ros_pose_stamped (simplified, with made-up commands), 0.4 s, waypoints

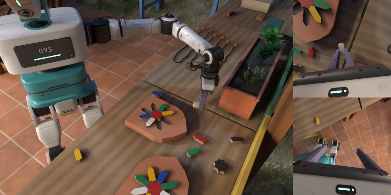R 320 -240 1155, 0 0 -100, 0 -100 0, 128. L 419 578 880, 0 0 -100, -85 53 0, 21. Base. Camera 984 56 1620, -66 29 -70, 39 92 1
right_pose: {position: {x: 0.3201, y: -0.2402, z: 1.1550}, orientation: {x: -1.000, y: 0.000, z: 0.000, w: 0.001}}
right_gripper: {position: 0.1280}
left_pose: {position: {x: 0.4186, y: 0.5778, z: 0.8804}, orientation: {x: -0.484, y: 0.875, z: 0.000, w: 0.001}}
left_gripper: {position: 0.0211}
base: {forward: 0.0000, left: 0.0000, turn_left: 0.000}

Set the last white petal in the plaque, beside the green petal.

right_pose: {position: {x: 0.3201, y: -0.2399, z: 1.1553}, orientation: {x: -1.000, y: 0.000, z: 0.000, w: 0.001}}
left_pose: {position: {x: 0.3991, y: 0.5318, z: 0.9204}, orientation: {x: -0.696, y: 0.718, z: -0.001, w: 0.001}}
left_gripper: {position: 0.0113}
base: {forward: -0.0003, left: -0.0001, turn_left: 0.000}
